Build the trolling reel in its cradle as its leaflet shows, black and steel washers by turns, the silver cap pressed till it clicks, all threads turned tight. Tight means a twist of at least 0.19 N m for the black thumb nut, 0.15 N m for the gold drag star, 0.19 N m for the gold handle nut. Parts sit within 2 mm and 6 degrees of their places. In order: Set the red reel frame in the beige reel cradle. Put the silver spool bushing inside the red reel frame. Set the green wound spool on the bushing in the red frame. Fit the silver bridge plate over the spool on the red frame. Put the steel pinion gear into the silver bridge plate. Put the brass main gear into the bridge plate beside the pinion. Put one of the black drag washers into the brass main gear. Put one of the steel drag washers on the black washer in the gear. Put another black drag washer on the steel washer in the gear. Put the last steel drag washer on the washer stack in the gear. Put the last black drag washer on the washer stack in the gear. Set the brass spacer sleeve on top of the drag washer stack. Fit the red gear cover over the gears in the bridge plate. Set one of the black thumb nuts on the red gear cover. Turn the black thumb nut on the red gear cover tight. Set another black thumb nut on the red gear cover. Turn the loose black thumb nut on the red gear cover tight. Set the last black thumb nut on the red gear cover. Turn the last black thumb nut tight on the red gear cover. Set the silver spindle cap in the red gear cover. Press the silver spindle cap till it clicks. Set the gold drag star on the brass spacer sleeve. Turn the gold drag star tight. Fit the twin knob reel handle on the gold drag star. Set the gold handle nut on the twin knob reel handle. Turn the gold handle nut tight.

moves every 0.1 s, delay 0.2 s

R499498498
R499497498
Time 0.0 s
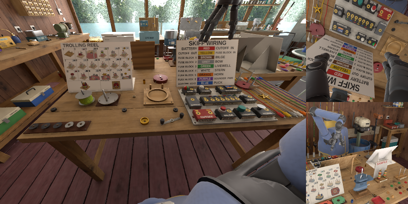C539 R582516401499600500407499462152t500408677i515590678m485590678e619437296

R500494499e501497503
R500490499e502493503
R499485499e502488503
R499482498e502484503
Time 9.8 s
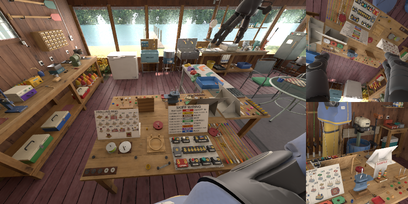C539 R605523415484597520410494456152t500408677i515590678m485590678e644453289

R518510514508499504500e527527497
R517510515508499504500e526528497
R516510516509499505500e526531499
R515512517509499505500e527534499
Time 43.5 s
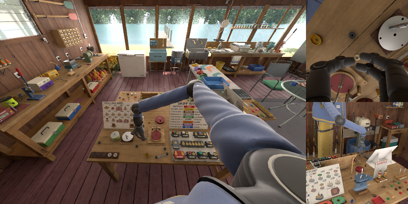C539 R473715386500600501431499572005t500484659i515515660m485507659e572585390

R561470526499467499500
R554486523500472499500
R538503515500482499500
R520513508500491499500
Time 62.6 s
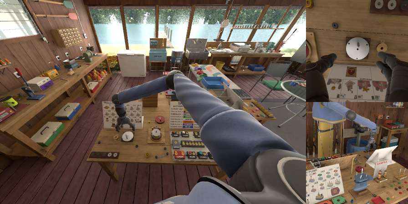C539 R437703396501600500400501501118t500429677i515570678m485569679e535573391

hold
hold
R501506498
R502515497
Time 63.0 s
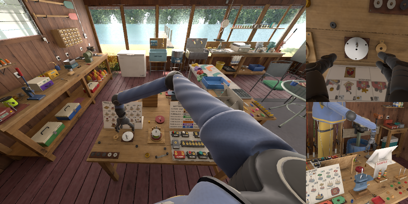C539 R436704396500600500400500501118t500429677i515570678m485569679e534574391

R503523497
R501526498500501500500e495516496
R500528499
R499528499
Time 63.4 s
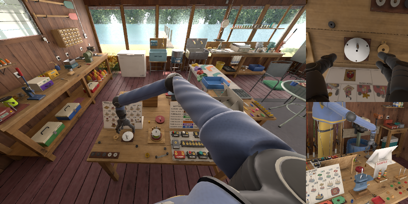C539 R437710396500600500400500501118t500429677i515570678m485569679e534577391

R499528498
R499524498
R500519498
R500512499t500506500i500496500m500497500
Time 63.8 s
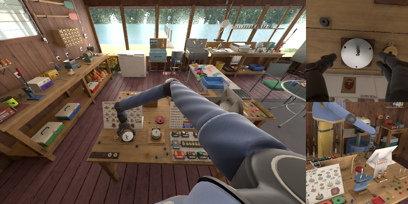C539 R437723396500600500400500502118t500429677i515570678m485569679e531585389

R500506499t500507500i500489500m500489500
R500502499i500495500
Rt500497500i500495500m500496500
Rt500508501i500493501m500495501
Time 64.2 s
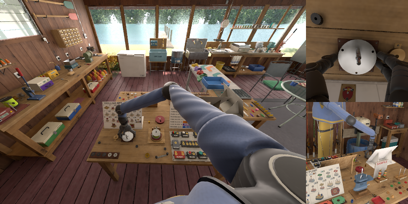C539 R437729396500600500400500502109t500434677i515565678m485566679e530590388

Rt500521500i500484500m500486500
Rt500532499i500478500m500478500
Rt500530498
Rt500532497i500474499m500475499
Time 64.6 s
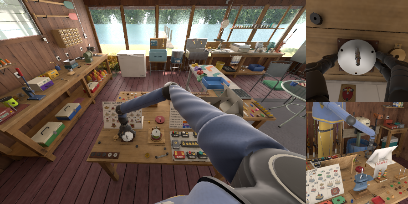C539 R437729396500600500400500502105t500435677i515562678m485563678e531590388

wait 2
R500492499e498494501
R500482499
R504465500t500530498i500475499m500476499
R512452499
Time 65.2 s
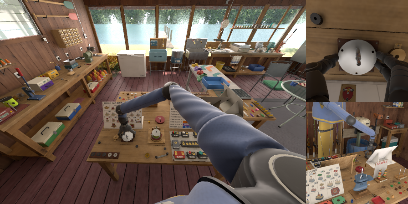C539 R437729396500600500400500502103t500436677i515562678m485563678e531589388

R529444502t500528498i500476499m500477499e536464511
R547445503e552463510
R560448506i500477499e563466507
R566456506499501499500t500527498m500478499e568472502
